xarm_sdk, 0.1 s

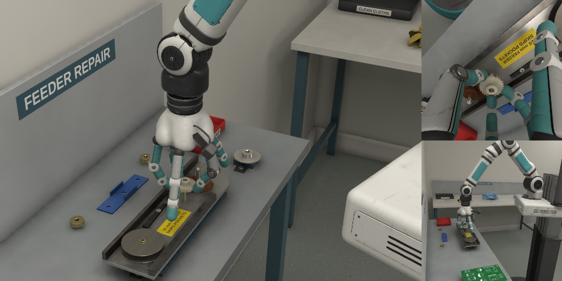R 533 137 76, 0 0 -100, 96 28 0, 32, tips 0 -24 146, 98 -32 141, 14 20 147, -14 19 147, -94 -30 143. Base. Camera -178 808 725, 60 -62 -50, -71 -70 2
arm.set_servo_cartesian([533.1, 136.6, 75.6, 179.8, 0.0, 106.4])
arm.set_gripper_position(172)
arm.move_thumb(0.0, -24.4, 146.2)
arm.move_index(98.0, -32.0, 141.3)
arm.move_middle(14.1, 19.7, 146.7)
arm.move_ring(-13.7, 19.0, 146.6)
arm.move_little(-94.0, -30.3, 143.4)
base.move(0.0, 0.0, 0.0)

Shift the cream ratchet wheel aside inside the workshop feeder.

arm.set_servo_cartesian([533.0, 136.6, 75.2, 180.1, 0.0, 106.1])
arm.set_gripper_position(92)
arm.move_thumb(0.0, -21.0, 144.7)
arm.move_index(100.1, -32.6, 140.2)
arm.move_middle(12.1, 17.2, 145.2)
arm.move_ring(-12.2, 16.5, 145.1)
arm.move_little(-94.5, -30.5, 143.1)
